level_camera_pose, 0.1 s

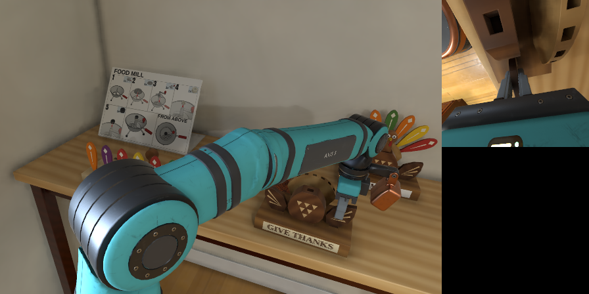R 334 516 621, 0 100 1, 40 -1 92, 13. Camera 606, 2 48 88, 100 -4 0
R583629405500600501540499592013

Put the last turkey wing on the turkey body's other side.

R583631405500600501540499592000
